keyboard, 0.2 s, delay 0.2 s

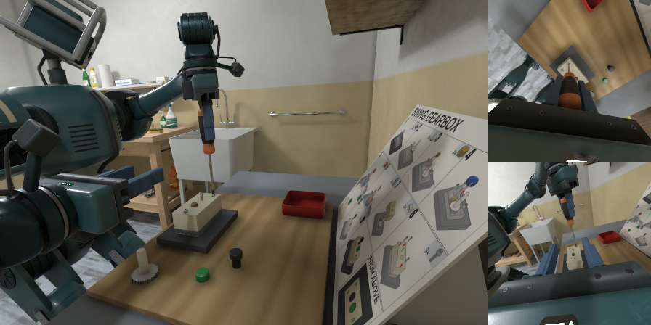R -164 108 358, 36 0 93, 93 1 -36, 46. L -84 80 549, 2 100 0, 27 -1 -96, 29. Base. Camera 1159, -2 26 96, 100 6 0

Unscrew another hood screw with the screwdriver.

L> a1 w1 q25 x28
